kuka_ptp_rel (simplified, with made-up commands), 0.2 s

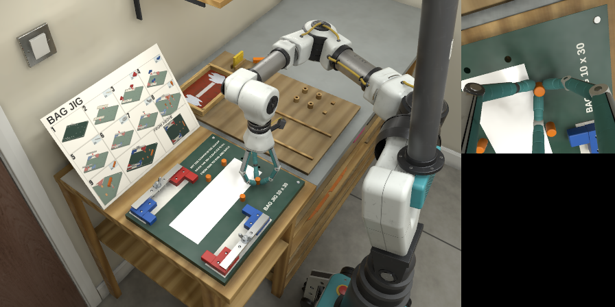R joints 103 31 -85 116 -85 93 135, 418 -10 29, -3 3 -100, -65 76 4, 12, tips 0 -11 198, 11 7 199, -10 7 199. Torso joints 195. Base. Camera 56 705 1004, 36 -57 -73, -85 -53 -1

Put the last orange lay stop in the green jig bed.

PTP_REL {A1 0.29, A2 -0.01, A3 0.29, A4 -0.04, A5 0.41, A6 0.29, A7 0.03}
GRIP(93.4)
SET_thumb({thumb_x 0.0, thumb_y -39.6, thumb_z 1.9})
SET_index({index_x 42.4, index_y 24.4, index_z 1.2})
SET_middle({middle_x -43.5, middle_y 25.2, middle_z 1.2})
